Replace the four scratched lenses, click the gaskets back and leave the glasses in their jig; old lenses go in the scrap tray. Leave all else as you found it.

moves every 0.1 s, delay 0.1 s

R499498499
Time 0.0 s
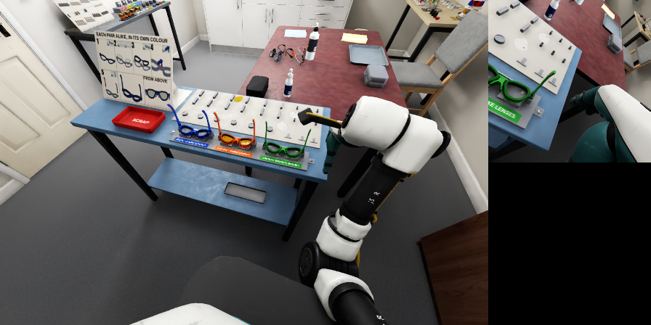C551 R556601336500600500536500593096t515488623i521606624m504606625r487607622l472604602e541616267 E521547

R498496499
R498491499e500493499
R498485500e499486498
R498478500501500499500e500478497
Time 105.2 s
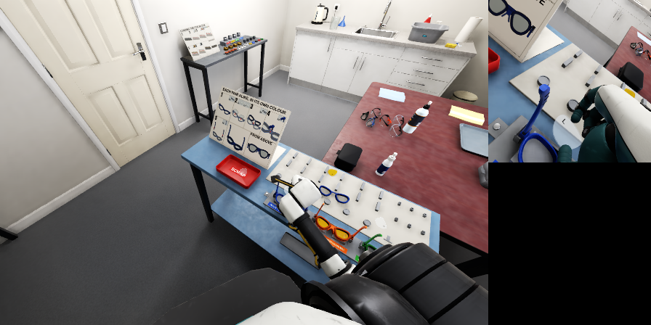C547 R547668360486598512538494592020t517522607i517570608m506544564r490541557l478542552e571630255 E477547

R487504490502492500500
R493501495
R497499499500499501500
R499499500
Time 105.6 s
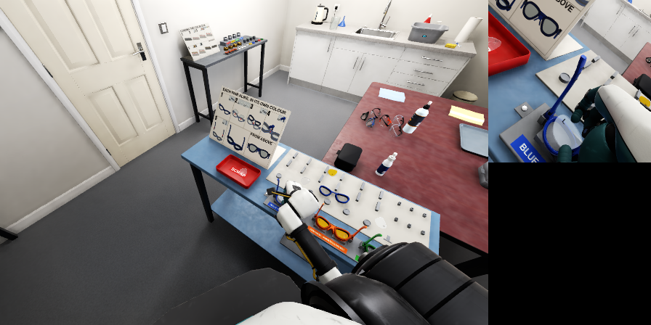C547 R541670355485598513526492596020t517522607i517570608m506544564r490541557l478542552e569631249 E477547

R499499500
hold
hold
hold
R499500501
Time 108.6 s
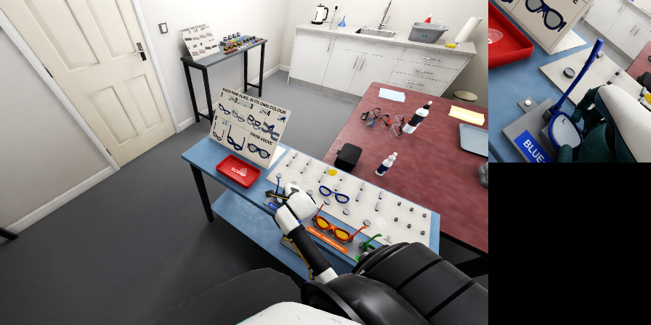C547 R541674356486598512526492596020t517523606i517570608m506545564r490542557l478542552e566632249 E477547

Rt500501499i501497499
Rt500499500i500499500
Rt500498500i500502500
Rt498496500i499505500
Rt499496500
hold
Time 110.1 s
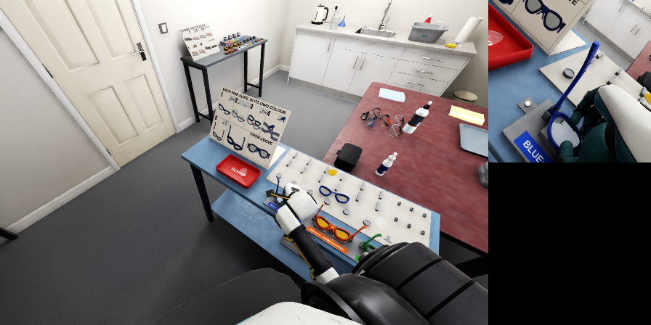C547 R541674355485598512526493596012t517527606i517566608m506543573r490540565l479538559e567632249 E477547

Rt500504500i500496500
Rt500499500i500497499
Rt500500499i501494498m500500498r500500498l500501498
Rt500503500i500499500m500501500r500499500l500501500
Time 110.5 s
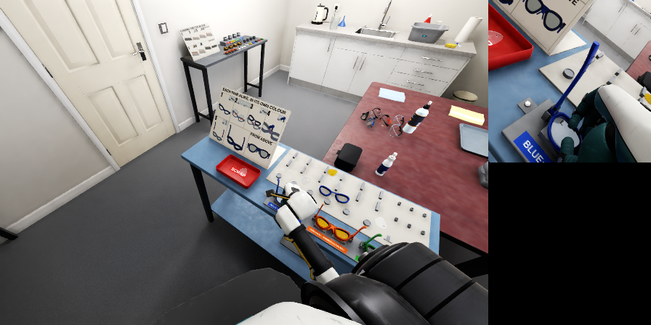C547 R541674355485598512526493596004t517532607i518560608m506543574r490540566l479539560e567632249 E477547

Rm500500501r500500501
Rt500500499i500501500m500500501r500500501
Rt501502498i501497498m500500499r500501499l500500499
Rt500499500i500499500m500501500r500500499l500499500
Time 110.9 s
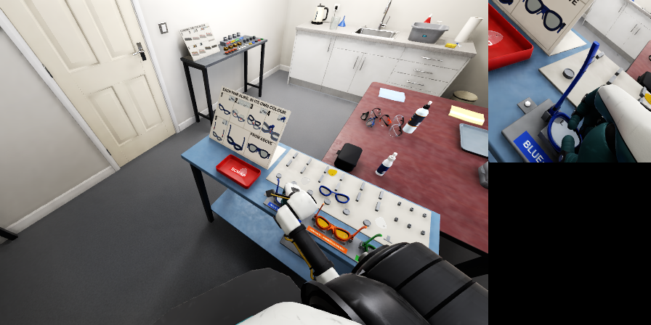C547 R541674355485598512526493596002t518534606i518559608m506543574r490540566l479539560e567632249 E477547

Rt500503499i500497499m500500499r500500499l500500499
Rt500506498i500495498m500500497r500500497l501500497
Rt500501501i500502501m500500501r500500501l501500500
hold
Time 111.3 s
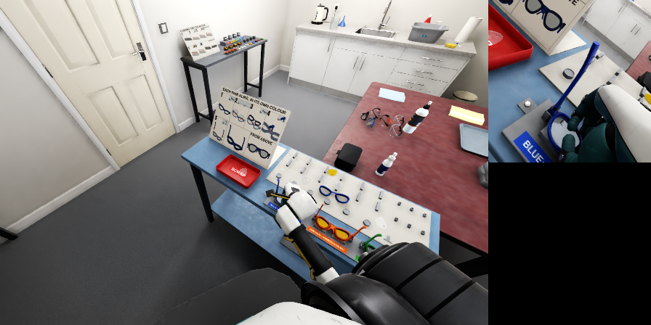C547 R541674355485598512526493596000t518536605i519555606m506544572r490540564l479539558e567632249 E477547

Rm500500502r500500502l500500502
R498501500m500500501
R498503500
R498504500
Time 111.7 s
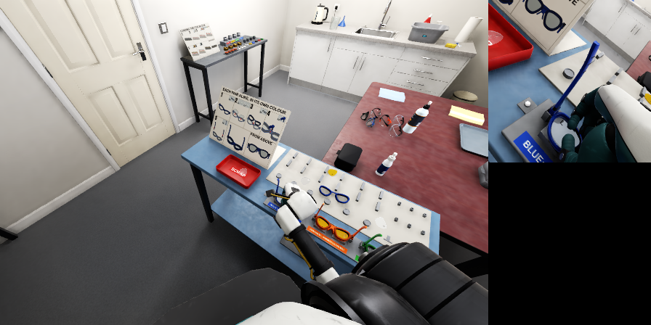C547 R541674355485598512526493596001t518536606i519559608m506544574r490540566l479539560e567632249 E477547

R498505500
R498506501
R498505501
hold
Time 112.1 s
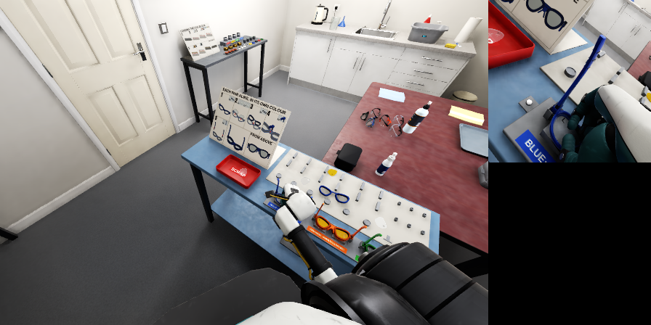C547 R541675356485598512526492596000t518536606i519558607m506544575r490540566l479539560e566632250 E477547

R498505500i499501501
hold
Ri499502501
Rt500498501
R499500499498501500500t500496502i499505502
R501492498t500495502
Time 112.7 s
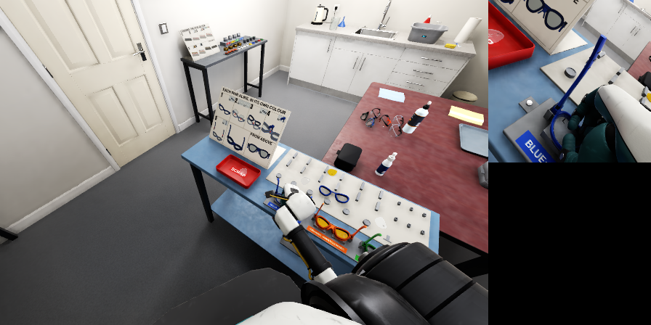C547 R541675356485598513526492596000t518536605i519558607m506544575r490540566l479539560e566632250 E477547

R502483498i499505502
R501477498499500499500t500498500i500501500
R501480498t500501499i500499499
R499488499i500498499
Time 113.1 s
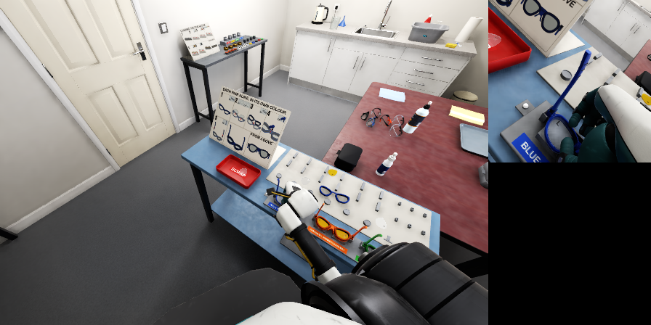C547 R542670355485598511527494596007t517532607i518563609m506544575r490540566l479539560e568631250 E477547

R499496499
Rt500501500
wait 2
Rt500497504i499504506m500500504
Rt500485514i500518515m499502520
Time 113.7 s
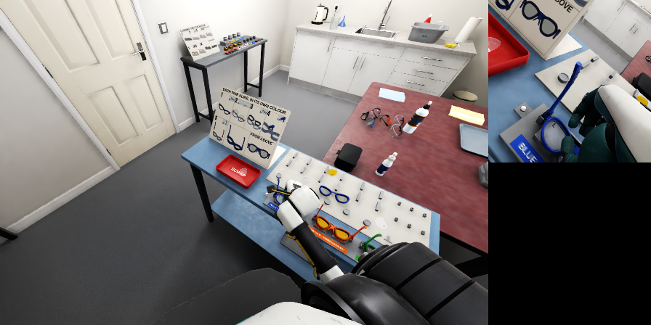C547 R542668355485598510527494596004t518533607i518561608m506544575r490540566l479539560e569631250 E477547

Rt500471518i502533517m498523542
Rt500462512i506537509m499551545
Rt499470503i505523501m501554528
Rt498483498i504511498m502540508
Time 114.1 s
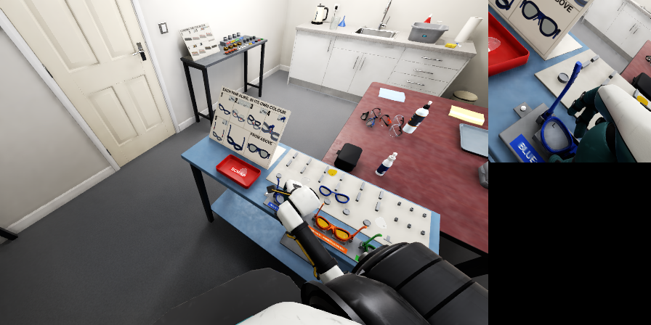C547 R542668355486598510527494596060t518505625i519595627m504565617r490540566l479539560e569631250 E477547

Ri502503499m501519500
hold
Rt499502500i501499500m500500499
R499499500500501500500t499515501i500488500m500489499
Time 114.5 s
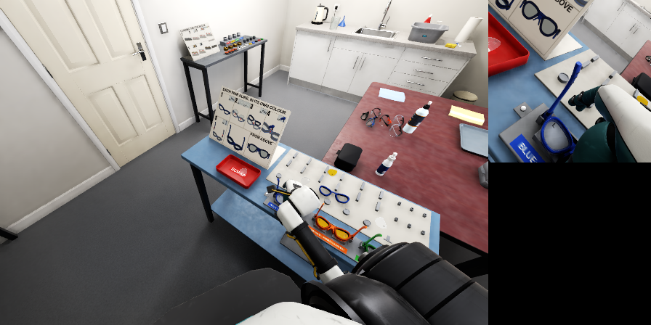C547 R542668355486598510527494596096t516489623i523604625m506605626r490540566l479539560e569631250 E477547

R498499501500502500500t499515501i500489500m500489500
R497499501500503500500t500513500i500492499m500487500
R497500501500504500500t500512500i500490499m500487500
R497500501500505500500t500506500i500489500m500488500
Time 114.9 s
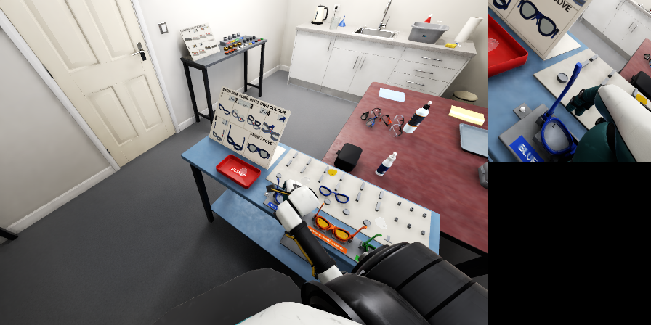C547 R541668355486598511529494596074t515504624i523592625m506594625r490540566l479539560e568632251 E477547

R497500502501506500500t500506500i500494500m500495500
R496500502501507500500t500502500m501500500
R496501501500507500500t500508500i500498500m500498500r500500499l500500499
R496501501500507500500t500501500i500499500m500499500r500500501l501500500
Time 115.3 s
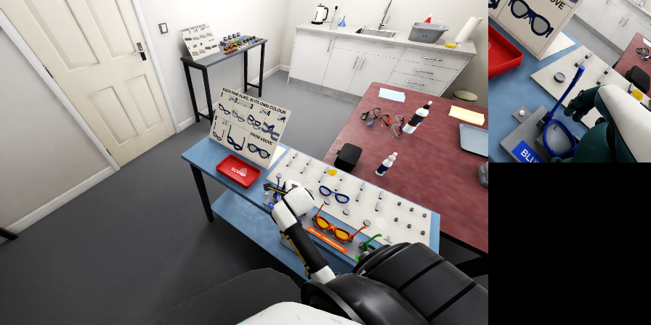C547 R541668356486598513537493593057t515511624i523583625m506584625r490540566l479539560e563633250 E477547

R497501502500506500500t500507500i500495500m500495500r500500499l500500499
R497500502501505500500t500497500i500499500m500499500r500500501l500500501
R497500501501504500500
R498499500500504500500
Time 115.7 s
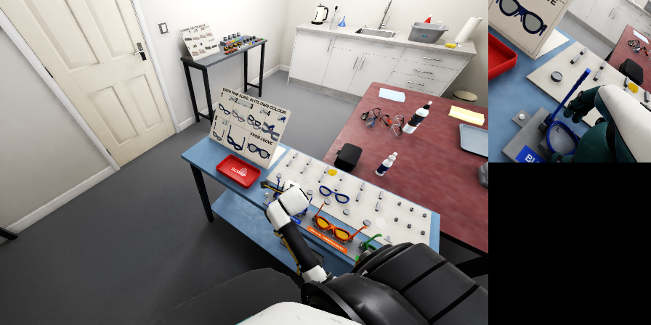C547 R540669356487598514544493589049t515516624i523580625m506580625r490540565l479539559e558634251 E477547

R498499500500503500500
hold
hold
R499500500
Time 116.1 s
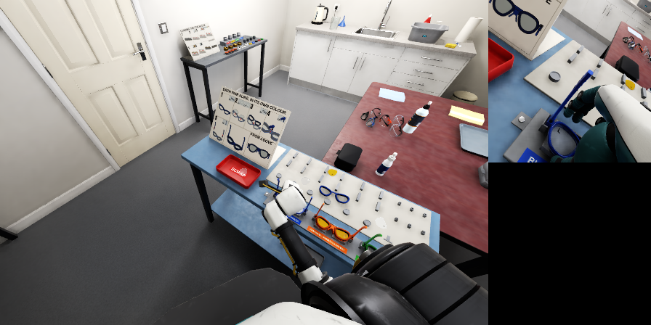C547 R539669356488598515548493587054t515512624i523581625m506581625r490540566l479539560e556635251 E477547

R499502500
R499504500500501500500
R499506500
R498506500
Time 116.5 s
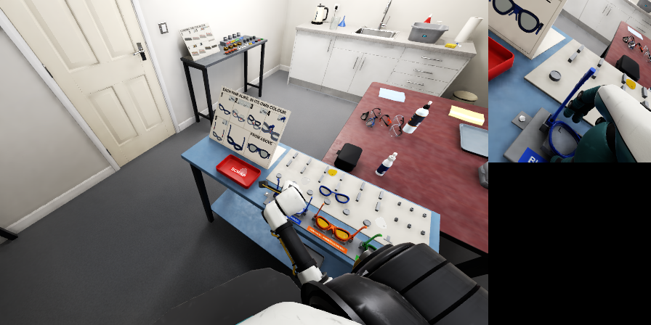C547 R539670356488598515548493587054t515512624i523581625m506581625r490540566l479539560e556635251 E477547

hold
R499501500
hold
hold
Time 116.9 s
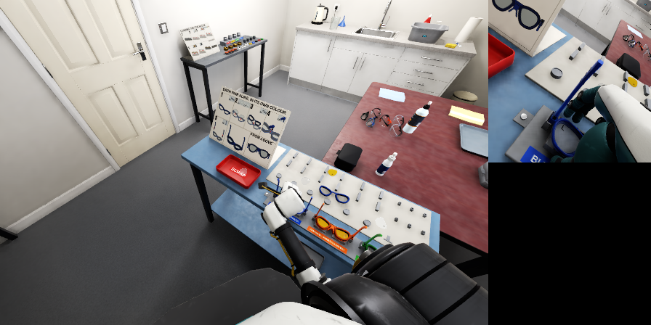C547 R539672356488598515549493587054t515512624i523581625m506581625r490540566l479539560e555635250 E477547

hold
Rt500505500i500495500m500495500
hold
Rt500505500i500495500m500495500
Rt500504500i500495500m500495500
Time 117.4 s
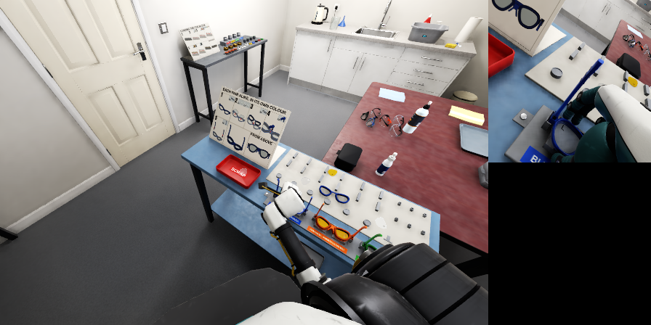C547 R539672357488598515549493587046t515516624i523576625m506577625r490540566l479539560e555635250 E477547

Rt500499500i500495500m500495500
Ri501500500m500495500
Rt500501500i500499500m501500500
Rt501509499i500497499m500498499r500500499l500500499
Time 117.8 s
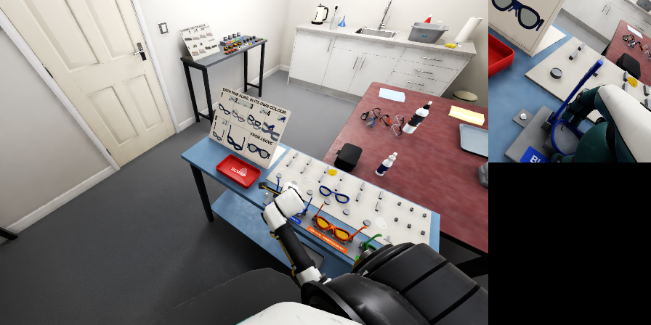C547 R539672357488598515549493587043t515515625i524574625m506573625r490540566l479539560e555635250 E477547

Rt501515498i499493499m500495498r500500497l501500497
Rt501518496i499491498m499491497
Rt501517497r500500497l501500497
R499497500t501517497i499490499m500491498r500500497l501500497
R499491500m500491498r500500497
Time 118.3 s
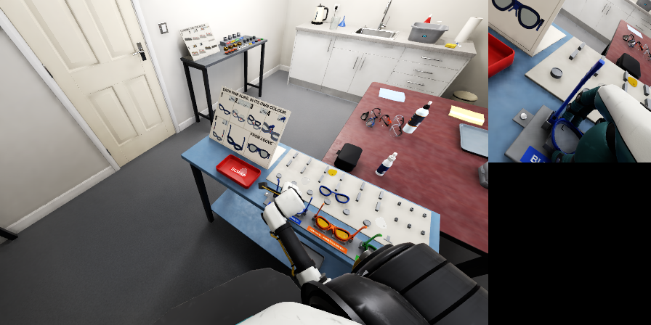C547 R539672357488598515549493587039t515519624i524573625m506573625r490540564l479539557e555635251 E477547

R499484501r500500497l500500498
R500482507i499491498r500500497l500500498
R500484514
R500490525499500499500r500501498l500501498
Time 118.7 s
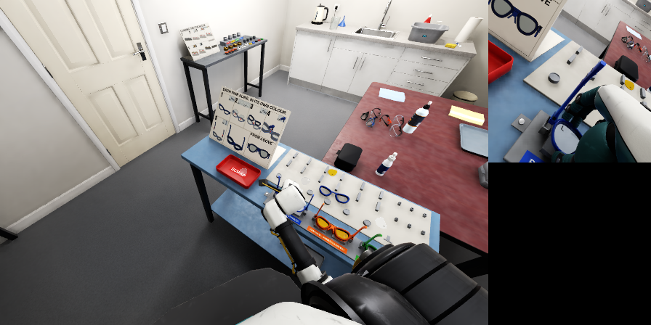C547 R539668357488598515549493587039t515518624i524572626m506572625r490540560l479539554e556635252 E477547

R500494535
R501497540499500499500
R501497541499500499500i499492498r499501498l500501499
R501497540499500499500
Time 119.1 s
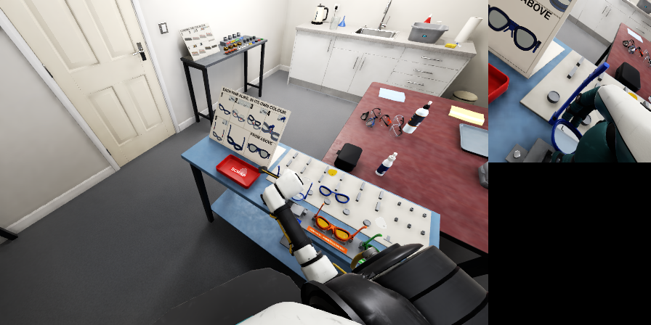C547 R540665370489598514549493587039t515518624i524572625m506572625r490541558l479540552e555634265 E477547

R501496539
R500497535500500499500r500502499l500501499
R500499531
R500504520500500499500
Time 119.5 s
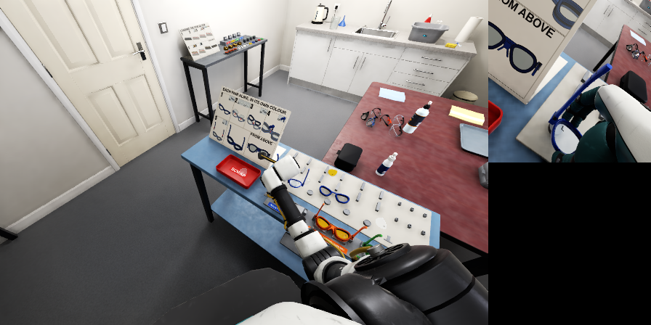C547 R541665385489599512549494587039t515518624i524572625m506572625r490542556l478541551e551631279 E477547

R500509509
R499507502
hold
R499498499
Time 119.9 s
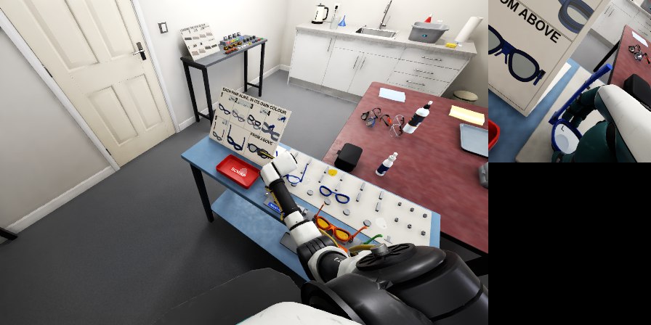C547 R541668391490599512549494587039t515518624i524572625m506572625r490543556l478542551e548629284 E477547

hold
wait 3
R500498498
hold
hold
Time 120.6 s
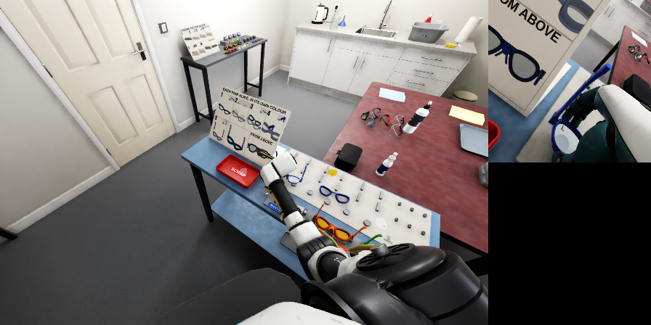C547 R541668391490599512549494587039t515518624i524572625m506572625r490543556l478542551e548630284 E477547

hold
R499502499500501499500
R499506499499501499500
R498507499499501499500
R499505499t500518497
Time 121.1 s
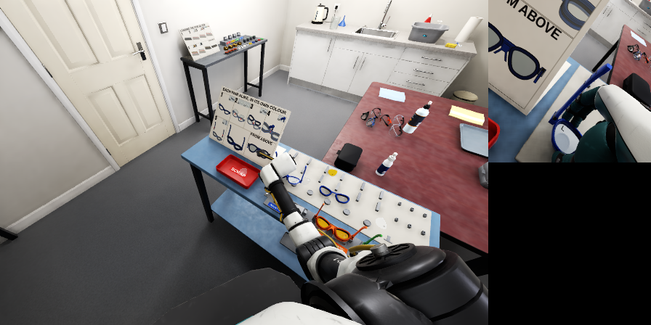C547 R541670391491599512549494587039t515518624i524572625m506572625r490543556l478542551e548630284 E477547

R499503499
hold
hold
hold
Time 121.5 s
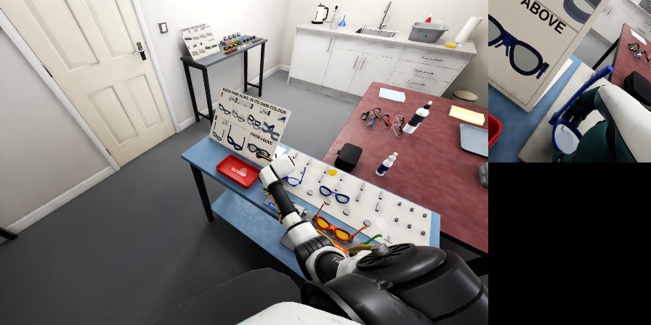C547 R541672391492599511550494587039t514518624i524572625m506572625r490543556l478542551e547630284 E477547

R500499499
R500500499499501500500
R500501498
R499501499
R499502499
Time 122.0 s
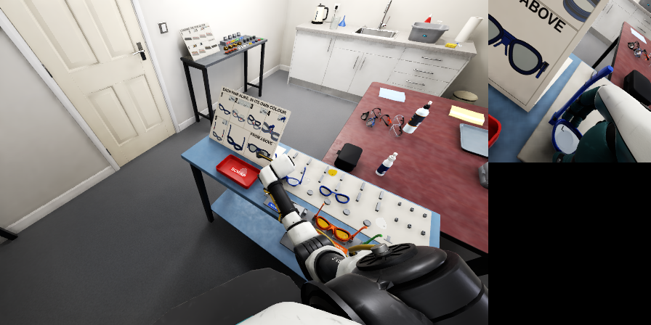C547 R541672391491599511550495586039t514518624i524572625m506572625r490543556l478542551e547630285 E477547

R499501499
R499500499t502518497
hold
hold
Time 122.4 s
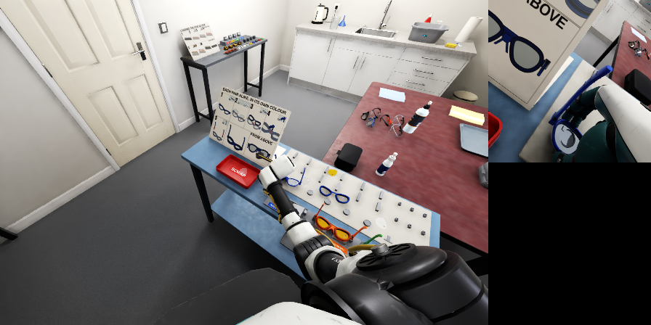C547 R541673391492599511551495586039t514518624i524572625m506572625r490543556l478542551e546630285 E477547

R499499499500500501500t502514498i500494499m499494498
Rt501505500i500498500m500498500
Rt500499500i500501500m500501500
Rt500497500i500503500m500503500
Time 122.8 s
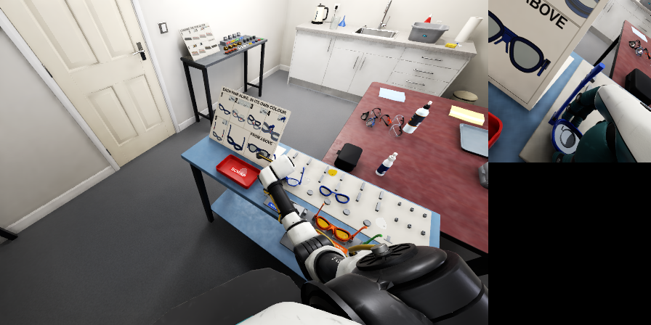C547 R541673391491599511551495586039t514518625i524572625m506572625r490543556l478542551e547630285 E477547

Rt500495500i500505500m500505500
Ri500506500m500507500r500498504l500498504
R500498499t501498500m500505500r500499504l500499503
Rt501500500r500498507l501498506
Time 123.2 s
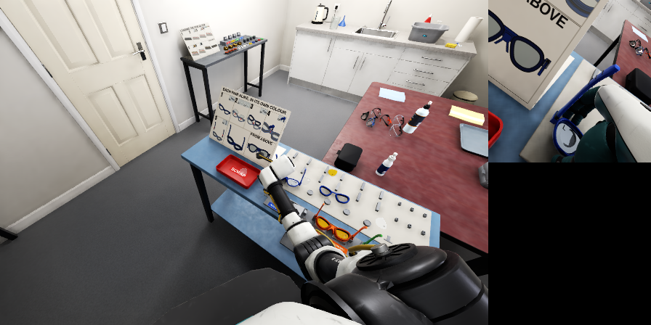C547 R540674391491599510551496586049t514513625i524578625m506578625r490542557l478541551e547630285 E477547

hold
Rt500501500r500500504l500500503
Rr500500502l500500502
Rr500500502l500500502
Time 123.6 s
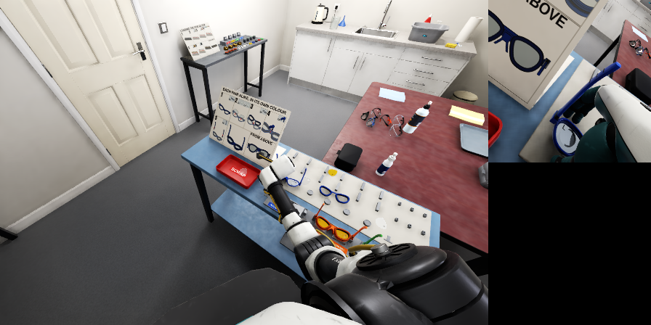C547 R541674391491599510551496586052t515513625i524580625m506580625r490541564l478540557e547630285 E477547

hold
Rr500500502
R499494499
R499488499
R500483499
R500482499
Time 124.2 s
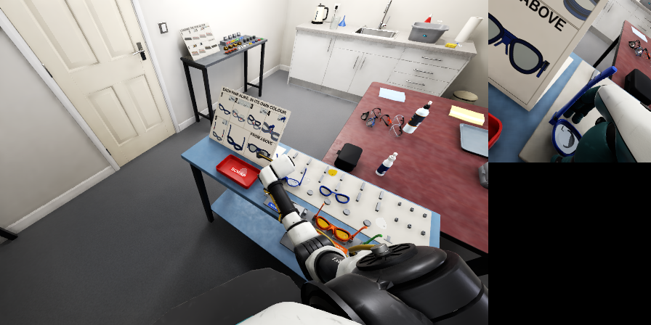C547 R540672391491599511551496586051t515514625i524580625m506580625r490541566l478539559e547630285 E477547

R499486499
R499492499
hold
R499498499
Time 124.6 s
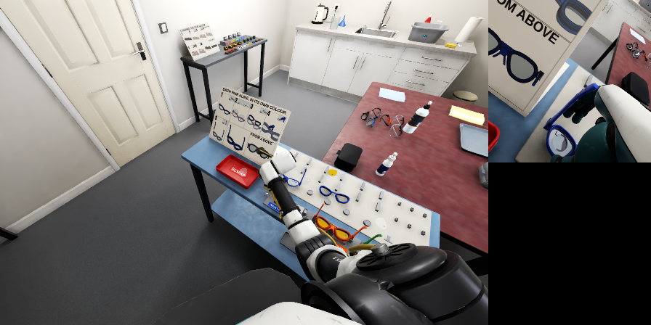C547 R541667391491599511551496586051t515514625i524580625m506580625r490541566l478540559e548629285 E477547

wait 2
Rt500497500i499504501m500495498
Rt500490501i497512502m499482489
Rt500481500i494519500m499469471
Rt500478498i494520497m500470458
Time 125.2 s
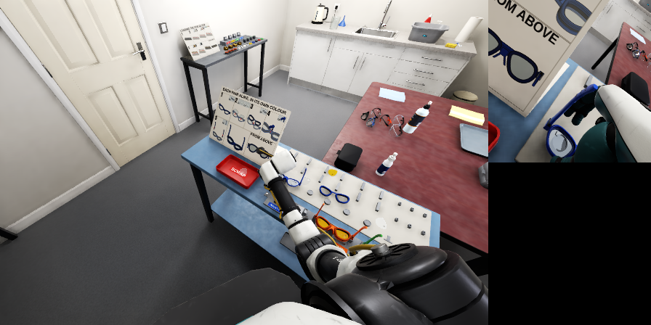C547 R541667391491599511551496586054t515510625i523585627m506573622r490541566l478540559e548629285 E477547

Ri494513497m501484465
Rm501495479
hold
Rm500499496
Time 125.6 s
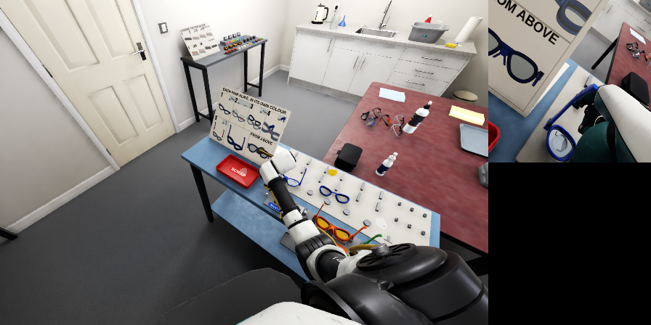C547 R541667391491599510551496586071t515489623i515606624m506544578r490541566l478540559e548629285 E477547

Rt500509501i500495501
R501499498499501499500t500515501i500489502m500500499
R502499498499501498500t500514499i500487501
R502499497498501497500t500511494i500487495
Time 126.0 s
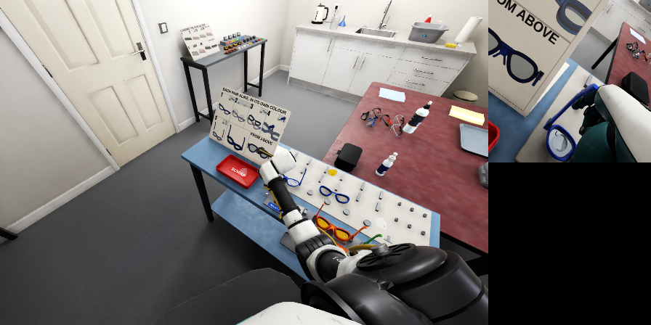C547 R541667391491599510551496586060t515497624i515599625m506543574r490541566l478540559e547629285 E477547

R503499496498501496500t501511487i500489490
R504499495497501495500t501511485i501488483
R505499495496501495500t501510488i501490487
R505499495496501495500t501512494i501490493
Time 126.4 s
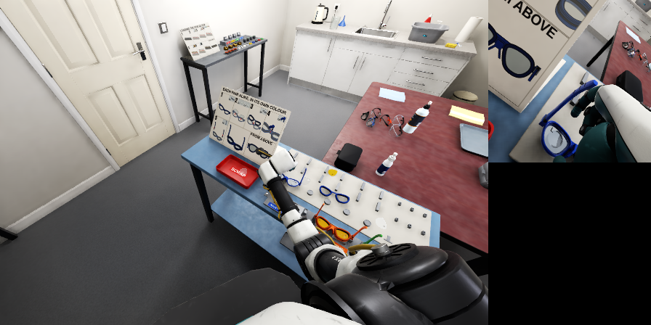C547 R542667389496600507552496585034t516513613i515581615m506544574r490541566l478540559e547629286 E477547

R506499494496502494500t501508497i501490498
R506500494496502493500i501495500
R506500494495502493500t500500499i501495500
R506500494495502494500t500499500
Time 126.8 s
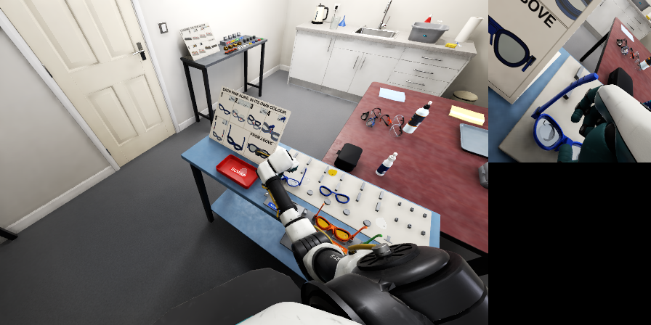C547 R545668387503600502553497585019t517523606i517570608m506544574r490541566l478540559e545629287 E477547

R506500493495502494500t500500501
R506501493495502493500t500503501
R506500494495502493500t500501500i500498499r500500499
R506500494495502493500t500505498i500495498m500500498r500500498l501500499
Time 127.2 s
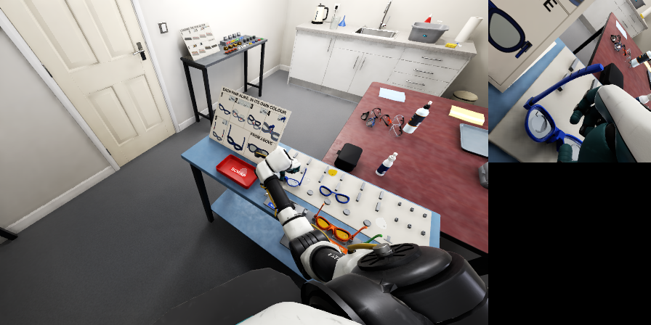C547 R548668385512599495555498583017t517523607i518567608m506544574r490541566l478540559e543628288 E477547

R506500494496502494500t500501499i500498499m501500500r500499500l501500500
R506501493496502494500t500501500i499502501m500500501
R506500494495502494500i499503501r500500501
R506500494495501493500
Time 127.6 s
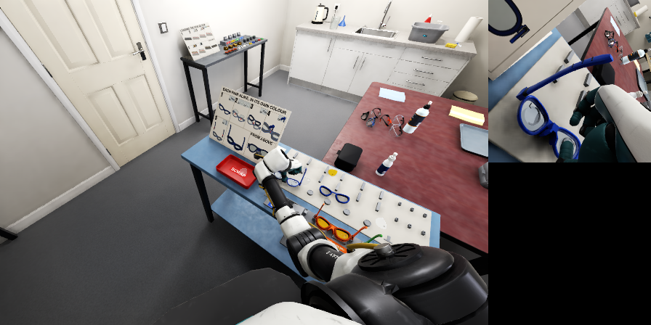C547 R551669382521597488558498582013t517527606i518565607m507543574r490540566l479539559e542628289 E477547

R506500494496501494500
R505501494496501494500
R504500495497502495500
R504499496497501496500
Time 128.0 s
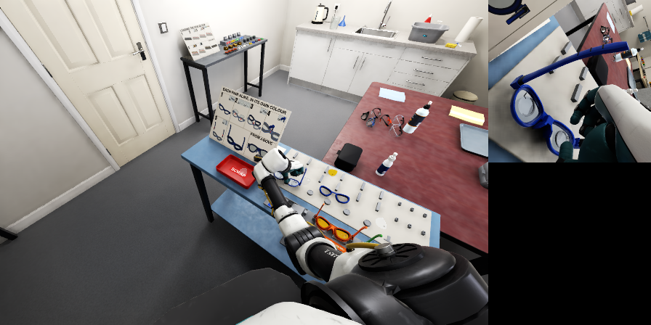C547 R554670380529594481559498581014t517527606i517567608m506544575r490540566l479540559e540627290 E477547

R503499496498501497500
R502499497498501498500
R501499498499501498500
hold
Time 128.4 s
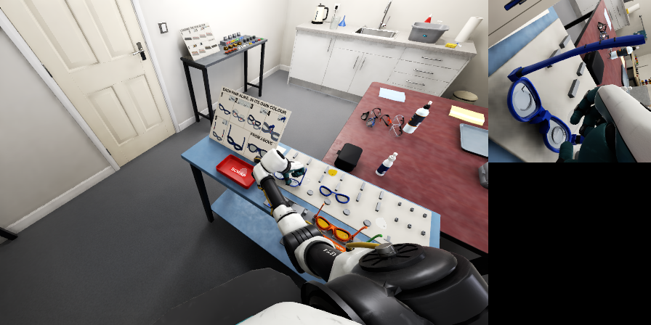C547 R556670379533592477560498580014t517527606i517567608m506544575r490540566l479540559e540627291 E477547

hold
hold
R501504498500499500500
R502509498499498501500
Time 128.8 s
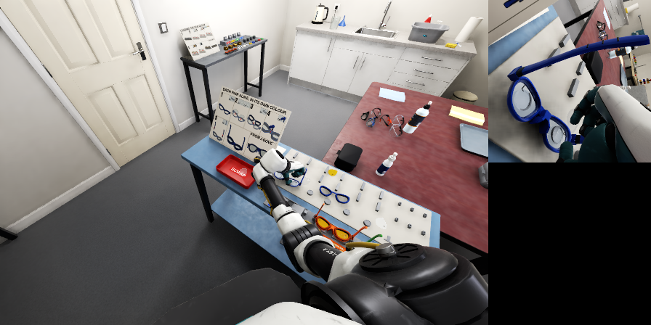C547 R556670379534591477560498580014t517527606i517567608m506544575r490540566l479540559e539627291 E477547

R502508498
R500502499
hold
hold
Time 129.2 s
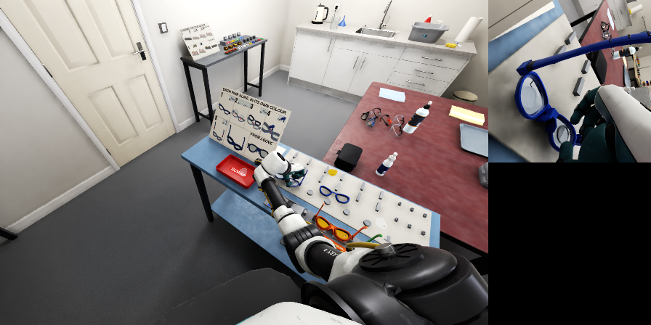C547 R557673379533591476559499581014t517527606i517567608m506544575r490540566l479540559e540627291 E477547

hold
R499499499
R500502499
R500504499
R500505499
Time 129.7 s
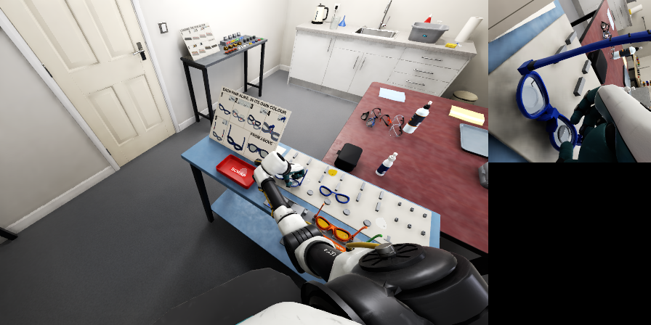C547 R557674379533591477559499581014t517527606i517567608m506544575r490540566l479540559e540627291 E477547

R499504499
R499505498
R499504498
hold
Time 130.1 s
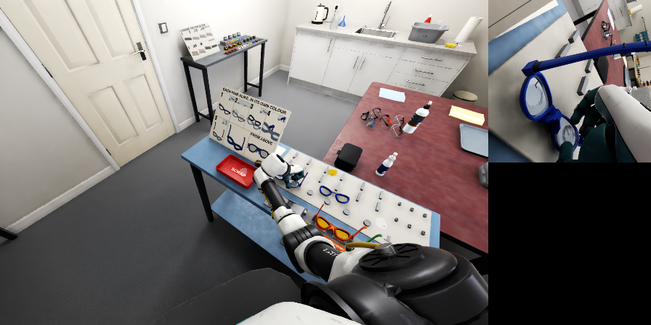C547 R557676379534591477559499581014t517527606i517567607m506543575r490540566l479540559e540627291 E477547

R499498499500500500500
Rt501500501i500500501
Ri500500501
hold
